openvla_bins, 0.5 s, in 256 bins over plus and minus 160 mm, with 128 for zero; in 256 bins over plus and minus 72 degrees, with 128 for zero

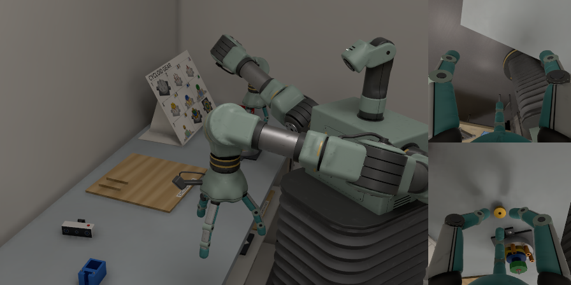R 155 -66 2033, -3 91 42, 43 39 -81, 40, tips 0 -28 146, 24 14 146, -24 14 146. L 17 183 1056, -3 91 42, -55 -36 75, 142, tips 0 82 147, 71 -41 147, -71 -41 147. Base. Camera 842, 3 -91 -42

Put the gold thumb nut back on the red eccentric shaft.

127 142 134 128 128 128 72 128 128 128 128 128 128 128 128 128 128 128 128 128 128 128 255 128 128 128 128 128 128 128 128 128 128 128 128
